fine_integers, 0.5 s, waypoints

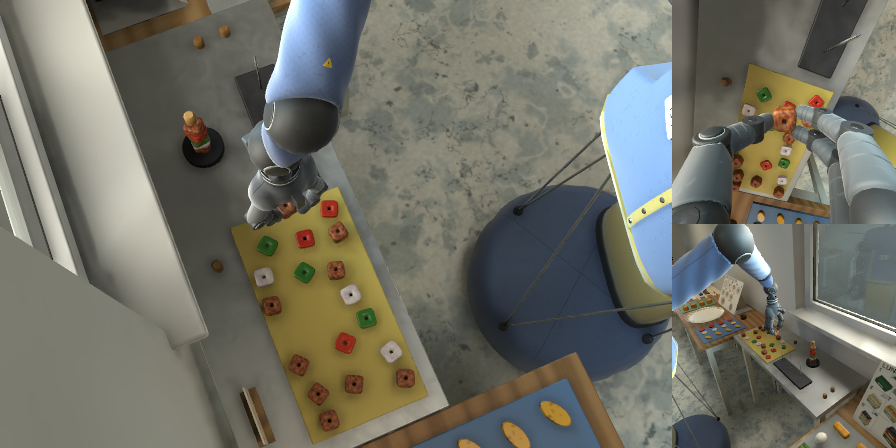R 740 -56 166, 1 0 -100, -88 -48 -1, 24, tips 0 -24 176, 15 24 178, -15 21 178. Base. Camera 717 324 1342, -4 -28 -96, -99 15 0
73992,-5588,16568,-26914,16045,-143,2380,0,-2371,17612,1517,2372,17796,-1517,2147,17776,0,0,0

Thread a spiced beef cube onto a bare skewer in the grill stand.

74712,-17348,20428,-25816,17947,-107,922,0,-1762,17425,1517,1791,17612,-1517,1734,17655,-17,-1,-2
